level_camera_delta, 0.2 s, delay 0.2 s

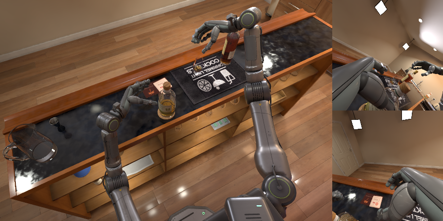R 157 643 803, -55 78 -29, -46 0 89, 70, tips 18 12 148, 25 99 149, 5 100 149, -15 101 145, -31 99 132. L -81 756 598, 94 15 30, 30 2 -95, 114, tips 18 13 147, 25 -123 149, 5 -124 149, -15 -125 145, -33 -123 122. Camera 967, -1 84 55, 100 1 0

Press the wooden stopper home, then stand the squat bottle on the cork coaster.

R500500500500500500501t500500500i500500500m500500500r500500500l499504498 L498498500500500500500t500500500i500499500m500500500r500500500l500499499
